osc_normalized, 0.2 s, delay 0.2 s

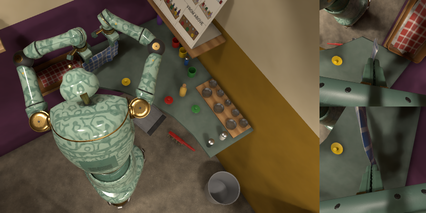R 545 -139 195, 0 1 -100, 83 56 1, 2. L 449 10 198, 0 0 -100, 82 57 -1, 2. Base. Camera -429 -210 1451, 39 -10 -91, -17 -99 3

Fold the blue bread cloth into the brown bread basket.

[0.000, 0.000, 0.000, 0.000, 0.000, 0.000, 0.99, 0.000, 0.000, 0.000, 0.000, 0.000, 0.000, 1.00, 0.000, 0.000, 0.000]
